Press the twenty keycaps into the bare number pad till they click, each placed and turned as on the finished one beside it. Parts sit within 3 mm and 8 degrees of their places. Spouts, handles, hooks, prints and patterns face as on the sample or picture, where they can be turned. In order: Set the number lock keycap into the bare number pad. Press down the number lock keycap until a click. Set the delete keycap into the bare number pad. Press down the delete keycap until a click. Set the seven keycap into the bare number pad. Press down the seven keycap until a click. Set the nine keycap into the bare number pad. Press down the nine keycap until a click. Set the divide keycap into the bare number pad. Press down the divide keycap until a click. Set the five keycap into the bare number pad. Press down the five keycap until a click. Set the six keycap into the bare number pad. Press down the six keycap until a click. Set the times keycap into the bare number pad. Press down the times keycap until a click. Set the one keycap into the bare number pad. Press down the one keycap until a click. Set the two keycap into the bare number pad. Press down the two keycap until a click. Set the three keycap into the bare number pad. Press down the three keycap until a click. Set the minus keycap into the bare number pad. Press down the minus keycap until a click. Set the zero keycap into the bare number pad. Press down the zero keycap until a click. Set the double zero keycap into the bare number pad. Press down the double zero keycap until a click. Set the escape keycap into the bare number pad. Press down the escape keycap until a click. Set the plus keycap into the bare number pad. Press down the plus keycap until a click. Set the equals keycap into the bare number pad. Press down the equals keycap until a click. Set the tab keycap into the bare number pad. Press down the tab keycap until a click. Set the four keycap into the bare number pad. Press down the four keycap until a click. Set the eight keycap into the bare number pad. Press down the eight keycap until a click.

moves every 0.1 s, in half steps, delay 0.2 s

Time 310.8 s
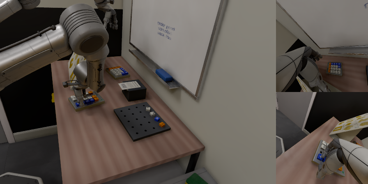C531 R436645453505599490456512589013t516530622i517573625m507547580r490543571e464533377 L465568533500600500461500408104t509510633i525388635m506387635r489387631e368528503

R541488489502534498500i502492495
R526494494500524498500
R524496496500522498500
R524496496500520498500r500500501
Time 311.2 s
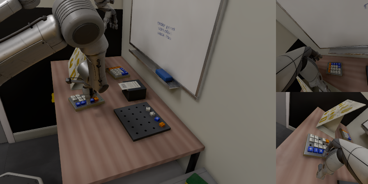C531 R448642451502599490487511599014t516530622i517574625m507547580r490543571e462526372 L465567532500600500461500408104t509510633i525388635m506387635r489387631e368528503

R522494496502520498500
R522492500504520498500
R524496494502522498500e507504486
R531498490500524498500e509506485
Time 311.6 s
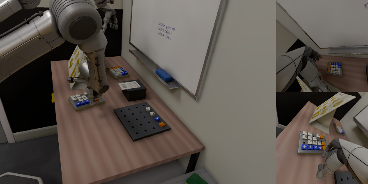C531 R454641450500599490502510599013t516530622i518572624m507547580r490543571e461523372 L465568533500600500461500408104t509510633i525388635m506387635r489387631e368528503

R562498480500550498500e505502486
R596492481502578496500e503500488
R614492478502594496500e511512485
R618494476502598494500e523532482
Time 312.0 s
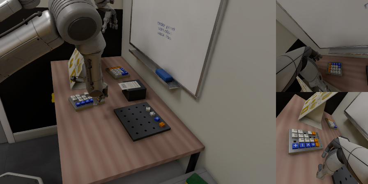C531 R462640449499600491525509596013t516530622i518572624m507547580r490543572e461523369 L465567533500600500461500408104t509510633i525388635m506387635r489387631e368528503

R618496476502598494500e535554480
R618498476500598494500e543574483
R618498476499598492500e545588493
R618500474497598492500e533582518
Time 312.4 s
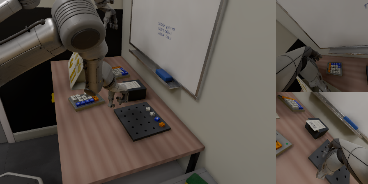C531 R487639444495600495581507558013t516530622i518572624m507547580r490543572e465528364 L465568533500600500461500408104t509510633i525388635m506387635r489387631e368528503

R618502476496598494500e514562553
R614502478496598494500e501552578
R606504481496590494500e496558588
R591506484496578494500e492564586
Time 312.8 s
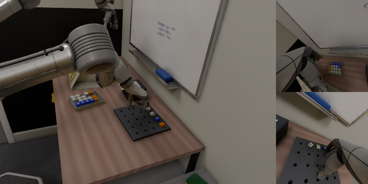C531 R512640439495600497599504491013t516530622i518572624m507547580r490543572e472543366 L465568532500600500461500408104t509510633i525388635m506387635r489387631e368528504

R565510488496556494500
R539510493498534496500
R516504497498516496500
R504500498
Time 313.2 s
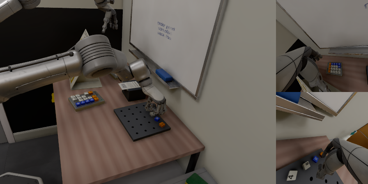C531 R531641436496600497580502440013t516530622i518572624m507547580r490543572e471553381 L465568533500600500461500408104t509510633i525388635m506387635r489387631e368528504

R498498498500500498500
hold
hold
R504518500
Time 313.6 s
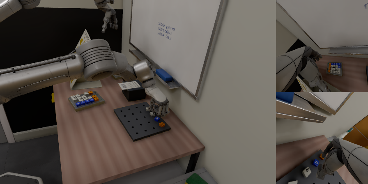C531 R533642435497600496575500434013t516530622i518572624m507547580r490543572e470556383 L465567533500600500461500408104t509510633i525388635m506387635r489387631e367528504

R506538502t500502500i500498500
R504538502t501505500i501495500
R500520500t501505500
R496506498t501505500i500495500
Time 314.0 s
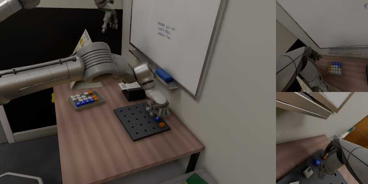C531 R534647436496600497575500434012t516531622i518571624m507547580r490543572e471560384 L465567533500600500461500408104t509510633i525388635m506387635r489387631e368528503

Rt500501500i500495500
R498498498t500502499i500498499r500500499
Rt500504499i500496498m500500497r500500497
hold
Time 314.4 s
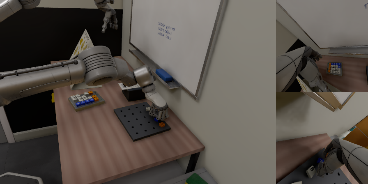C531 R534649436497600497575500434006t517535623i518567624m507547580r490543572e471562385 L465567533500600500461500408104t509510633i525388635m506387635r489387631e367528504

Rt501505499i501496499m500500496r500500497
Rt500505499m500500497r500500497
R498492498m500500497r500500497
R498482498t500504499m500500497r500501497
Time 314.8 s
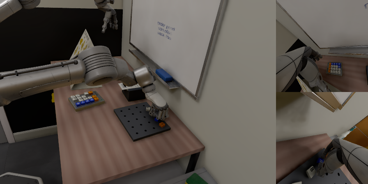C531 R534649436497600497575500434005t517535622i518566624m507547577r490544568e471562385 L465568533500600500461500408104t509510633i525388635m506387635r489387631e368528504

R496466500
R488452501500498498500e494472502
R455446509500488498500e493448489
R419450518500474498500e492434475
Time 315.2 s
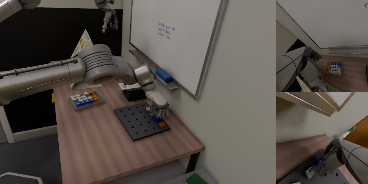C531 R535646436497600497575500434005t517535622i519566624m507547573r490544565e471560384 L465568533500600500461500408104t509510633i525388635m506387635r489387631e368528503

R390462524500464500500e492438473
R376476527500458500500e489446479
R370484531502456500500e489456485
R368492531502456500500e486464497
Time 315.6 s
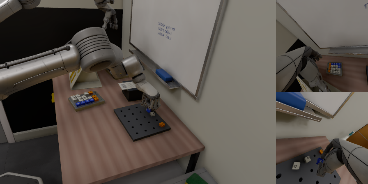C531 R520636439499600497585499447005t517535622i519566624m507547572r490545564e469546379 L465567533500600500461500408104t509510633i525388635m506387635r489387631e368528503

R366496531502456500500
R366498531500456500500
R368500531502456500500
R368502531502456502500e486492527
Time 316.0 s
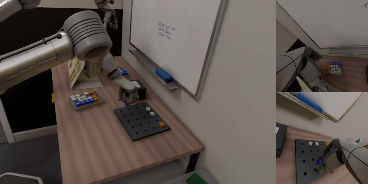C531 R493634446502600498597498477005t517535622i519566624m507547572r490545564e466536377 L465568533500600500461500408104t509510633i525388635m506387635r489387631e368528503

R365504533502456502500e481494537
R365508533502456502500e481500543
R368512531502456502500e481506547
R370512531502456500500e478510553
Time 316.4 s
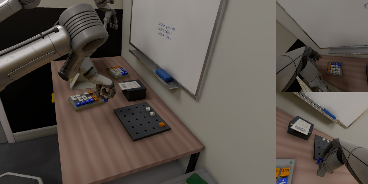C531 R466635453503600500600497508005t517535622i519566624m507547572r490545564e463533381 L465568533500600500461500408104t509510633i525388635m506387635r489387631e368528503

R382514528502460500500e478516555
R398518523502466502500e483520549
R429518517502476502500e490520535
R457516509502486502500
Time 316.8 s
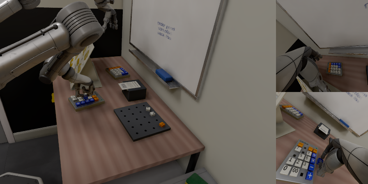C531 R439637459504600501593496538005t517535622i519566624m507547572r490545564e458534392 L465568533500600500461500408104t509510633i525388635m506387635r489387631e368528503

R482510503
hold
hold
hold
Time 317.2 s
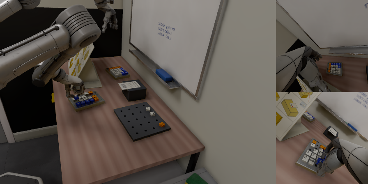C531 R429641462502600503587497548005t517535622i519566624m507547572r490545564e456537398 L465568533500600500461500408104t509510633i525388635m506387635r489387631e368528503

R498498498
hold
hold
R498500496502496498500
R496500496502494496500
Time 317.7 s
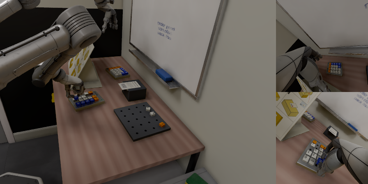C531 R429641462502600503587497548005t517535622i519566624m507547572r490545564e456537398 L465568533500600500461500408104t509510633i525388635m506387635r489387631e368528503

R496500496502496496500
hold
hold
R500498498
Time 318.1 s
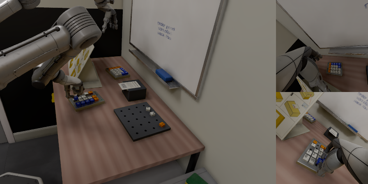C531 R428641461504600504586494551005t517535622i519566624m507547572r490545564e456538398 L465568533500600500461500408104t509510633i525388635m506387635r489387631e368528503

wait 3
R500512498
R502522498
R502522498
R500514496
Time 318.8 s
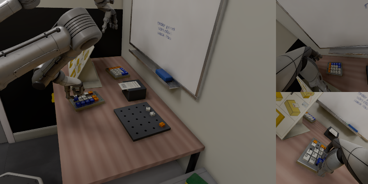C531 R429643461504600504586495551005t517535622i519566624m507547572r490545564e456539398 L465568533500600500461500408104t509510633i525388635m506387635r489387631e368528503

R498510496
R498508498
hold
hold
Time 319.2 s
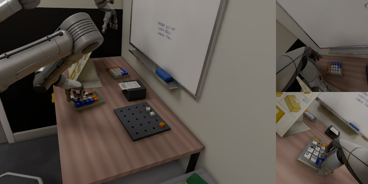C531 R429646461504600504586494551005t517535622i519566624m507547572r490545564e457542399 L465568533500600500461500408104t509510633i525388635m506387635r489387631e368528503

hold
R498500498t500502499i500498499
Rt500499500i500499500
Ri500501500
R500496498t500499500
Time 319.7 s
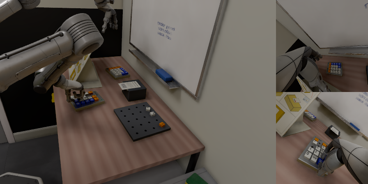C531 R429646461504600504586494551005t517535622i519566624m507547572r490545564e457543400 L465568533500600500461500408104t509510633i525388635m506387635r489387631e368528503

R500492498t500498500i500503500m500500501r500500501
R498488498498500502500t499495500i499505500m500500504r500499504e498488496
R492486493493500508500t499496500m500500506r500499505e499482490
R489486489491500513500r500499504e503480482
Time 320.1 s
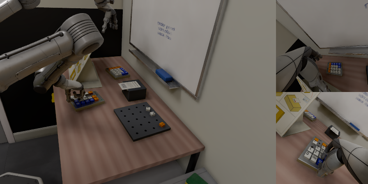C531 R429646461504600504586494551007t517534622i519567624m507547573r490545565e457543399 L465568533500600500461500408104t509510633i525388635m506387635r489387631e368528503

R487494487489500519500m499500503r500500503e505486480
R487502487487498519500m499500502
R491510491489498513500
R496518496
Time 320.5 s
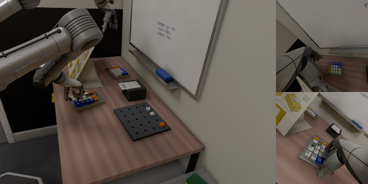C531 R427644459495600498586505551013t516530622i518571624m507547579r490543570e457539397 L465568533500600500461500408104t509510633i525388635m506387635r489387631e368528503

R498526498
R498530498i500501501
R498524496
Ri498506505
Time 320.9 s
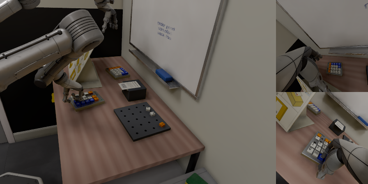C531 R426647458490599494585512551011t516530622i519568621m506547580r490544571e458540396 L465567533500600500461500408104t509510633i525388635m506387635r489387631e368528503

R496520496i498507506
Ri498508507
R496516496i498510507
R498498494i497511508
R509478491i497512508
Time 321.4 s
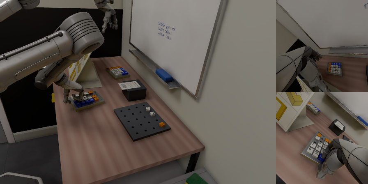C531 R426648458491599495585511551010t516530622i519566620m506546580r490544571e459542396 L465567532500600500461500408104t509510633i525388635m506387635r489387631e368528503

R543472483498500500500i497512506e513474459
R578474475500498498500e527478436
R605478465500498496500i501496497e536486416
R617482462500498496500i501493496e536494408
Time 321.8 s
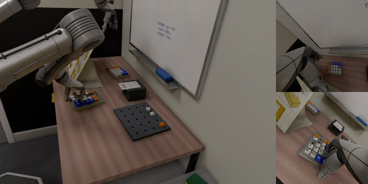C531 R429644457490599494585512551016t516530622i516578628m506547580r490544571e460538392 L465568533500600500461500408104t509510633i525388635m506387635r489387631e368528503

R621486462500498496500i501494497e532500410
R621490462502498496500e528504414
R621492462502498494500i500498499e524508421
R621494462e519510429
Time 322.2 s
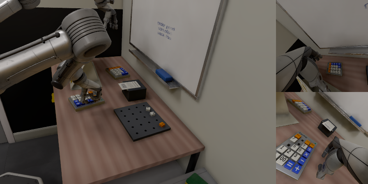C531 R453641450492599494584510553014t516530622i517573624m506547580r490544571e467536373 L465568533500600500461500408104t509510633i525388635m506387635r489387631e368528503

R621494464500498496500e519520431
R621496464500496494500i500499500e521534431
R621498462e516532441
R621498462502498494500e509520457
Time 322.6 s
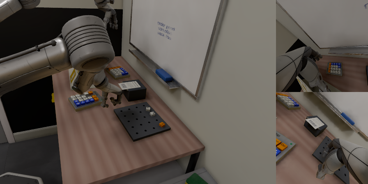C531 R479639443495600494584508554013t516530622i518572624m506547580r490544571e471537357 L465567533500600500461500408104t509510633i525388635m506387635r489387631e368528504

R619498464502498494500e511530461
R619500464502498494500e512536467
R621502462502498494500
R619502464502498494500
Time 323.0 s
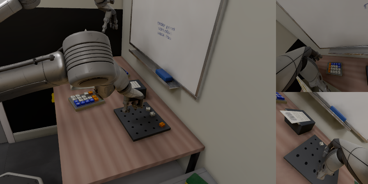C531 R505639435498600495583505556013t516530622i518572624m506547580r490544571e474543346 L465567532500600500461500408104t509510633i525388635m506387635r489387631e368528503

R606504469
R590504474502498496500
R561508482e510534505
R535508490500500496500e510534505
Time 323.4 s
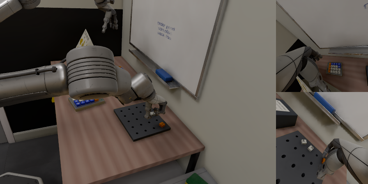C531 R531641427500600496582502557013t516530622i518572624m506547580r490544571e475548342 L465568532500600500461500408104t509510633i525388635m506387635r489387631e368528503

R514506497
hold
hold
hold
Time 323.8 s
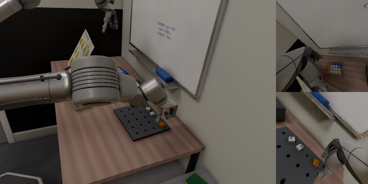C531 R541643425502600496581501558013t516530622i518572624m506547580r490544571e477552342 L465568532500600500461500408104t509510633i525388635m506387635r489387631e368528503

hold
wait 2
R496496502
hold
hold
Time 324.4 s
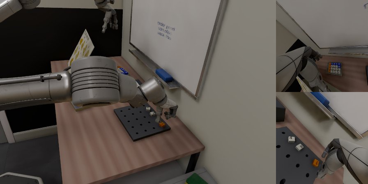C531 R541643425502600496581500558013t516530622i518572624m506547580r490544571e477553342 L465568532500600500461500408104t509510633i525388635m506387635r489387631e368528503

R496498500
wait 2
R496518504500502500500
R494538506500504500500t500502500i500498500
R496536506t501505500i501495500
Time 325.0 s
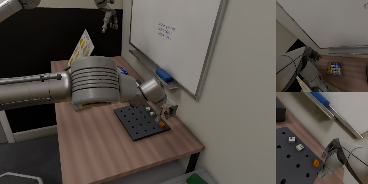C531 R540643425502600496581500558013t516530622i518572624m506547580r490544571e477553342 L465568532500600500461500408104t509510633i525388635m506387635r489387631e368528503

R498520502t501505500i501495500
R496506500t501505500i501494500
Rt501505500i500494500
Rt500502499i500498499
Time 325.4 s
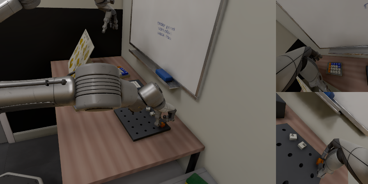C531 R540649426502600496582501557007t517534623i518568624m506546580r490544571e478557344 L465568532500600500461500408104t509510633i525388635m506387635r489387631e368528503

Rt500504498i500496497m500501498r500500498
Rt500504498i501496497m501500497r500500497
Rt500505499i500495498m500500496r500500497
R498498500500502500500t500505499m500500497r500500497
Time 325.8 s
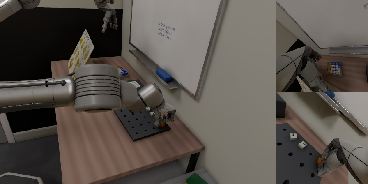C531 R540649426502600496582500557005t517535622i518567624m506547579r490544571e478558344 L465567532500600500461500408104t509510633i525388635m506387635r489387631e368528503

R498498500500512498500t500505499i501495499m500500497r500500497
R498496500500524498500t500505499m500500497r500500497
R498498500500544500500e502504532
R498498500500562500500m500501498r499501498
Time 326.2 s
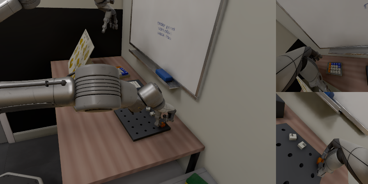C531 R540649426502600496584500554005t517535622i518566624m507547575r490544566e478558344 L465568532500600500461500408104t509510633i525388635m506387635r489387631e368528503

R496498502498578500500
R498498502498588500500e496510582
R498498502498584500500
R498498500498574500500
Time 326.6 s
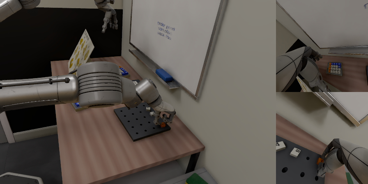C531 R540649426500600496599500515005t517535623i519566624m507548572r489545564e478558351 L465568532500600500461500408104t509510633i525388635m506387635r489387631e368528503

R496498500498554500500
R496498500498534498500t500504499i500497499
R498498500498516498500t500501500i500499500
Rt500499500i500501500
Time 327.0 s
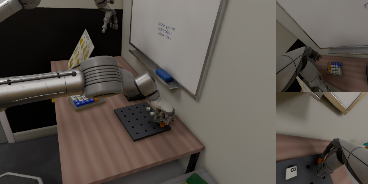C531 R540649426498600496593501464005t517535623i519566624m507548572r489545563e477560364 L465568533500600500461500408104t509510633i525388635m506387635r489387631e368528503

hold
Rt500498500
Ri500502500
R496498498t500497500i500504500
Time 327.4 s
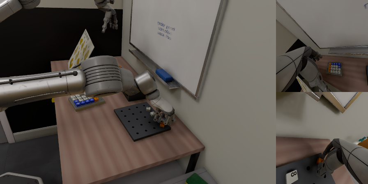C531 R540649426498600496590500457006t517535623i519567624m507548572r489545563e477561366 L465568532500600500461500408104t509510633i525388635m506387635r489387631e368528503

Rt499496500i499504500m500499504r500499503e497500510
Rm500499506r500499505
Rm500500506r500499506
Rm500500504
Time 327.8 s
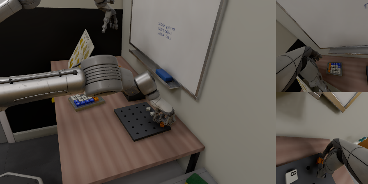C531 R540649426498600496590500457012t516531623i518571624m507547574r489544565e476561367 L465568532500600500461500408104t509510633i525388635m506387635r489387631e368528503

Rr500500503
Rm500500502
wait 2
R498480500t500500499
R496464498
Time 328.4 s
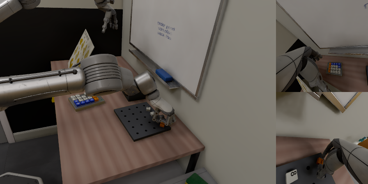C531 R540649426498600496590500457013t516530623i518571624m507547580r489543571e476560367 L465568532500600500461500408104t509510633i525388635m506387635r489387631e368528503

R492462495
R490474493
R492486495
hold
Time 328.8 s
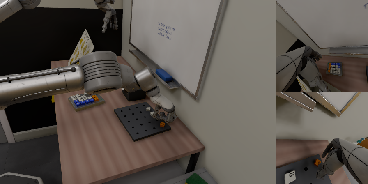C531 R539644426499600496590500457013t516530622i518571624m507547580r489543571e476557365 L465568532500600500461500408104t509510633i525388635m506387635r489387631e368528503

hold
hold
hold
R502518502500498500500
R506536506500494500500t500501500i500497499
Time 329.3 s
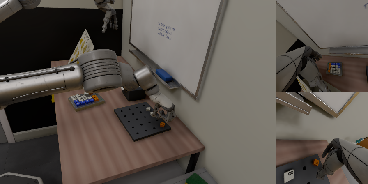C531 R539642425498600496590500457013t516530622i518571624m507547580r489543571e476556364 L465568533500600500461500408104t509510633i525388635m506387635r489387631e368528503

R506536506t501504500i501494499
R500520502
R496506498t501504500i501495500
R496500498t500504500i500496500
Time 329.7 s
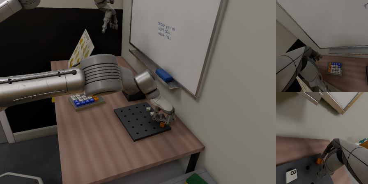C531 R540648426498600496591500460011t517531622i518569624m507547580r489543571e477560366 L465568533500600500461500408104t509510633i525388635m506387635r489387631e368528503

Rt501504500i500501500
Rt500501500i500499500
Rt500503499i501496498m500500498r500500498
Rt500502499m500500496r501500497
